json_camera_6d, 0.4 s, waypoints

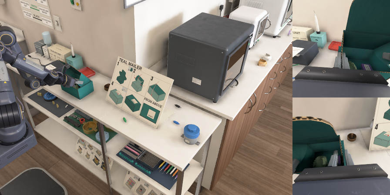R -427 -102 1681, 52 5 85, 78 39 -50, 22. L -561 -148 1761, 59 -27 76, 80 36 -48, 2. Base. Camera 1937, -1 -79 -62
{"right": {"position": [-0.427, -0.102, 1.681], "rotation": [0.359, -0.920, -0.160, 0.776, 0.389, -0.497], "gripper": 0.022}, "left": {"position": [-0.561, -0.148, 1.761], "rotation": [0.145, -0.892, -0.429, 0.798, 0.362, -0.482], "gripper": 0.002}, "base": [0.000, 0.000, 0.000]}

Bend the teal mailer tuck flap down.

{"right": {"position": [-0.420, -0.102, 1.621], "rotation": [0.399, -0.912, -0.092, 0.776, 0.389, -0.496], "gripper": 0.060}, "left": {"position": [-0.561, -0.148, 1.761], "rotation": [0.145, -0.892, -0.429, 0.798, 0.362, -0.482], "gripper": 0.000}, "base": [0.000, 0.000, 0.000]}
